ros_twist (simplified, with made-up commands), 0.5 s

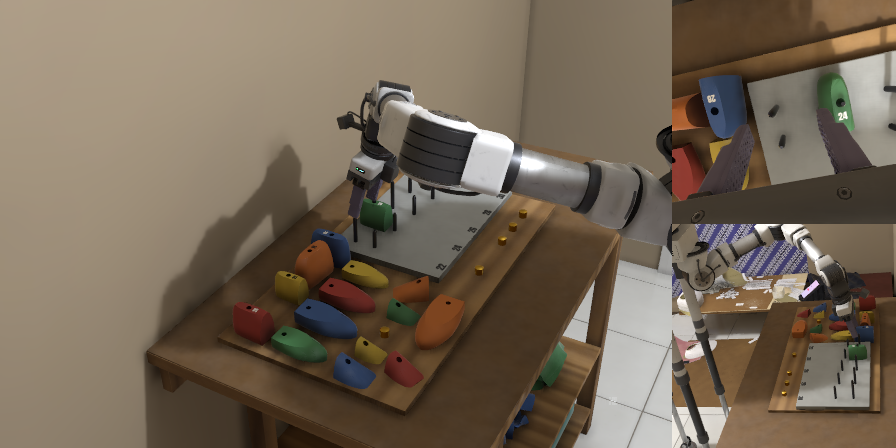R 811 -148 112, 26 -2 -96, -6 -100 1, 59. Base. Camera 200 1065 928, 41 -74 -54, -89 -46 -4

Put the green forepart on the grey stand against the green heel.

twist: {linear: {x: -0.015, y: 0.235, z: -0.016}, angular: {x: 0.01, y: 0.20, z: 0.00}}
gripper: {position: 0.059}
cmd_vel: {linear: {x: 0.000, y: 0.000}, angular: {z: 0.000}}
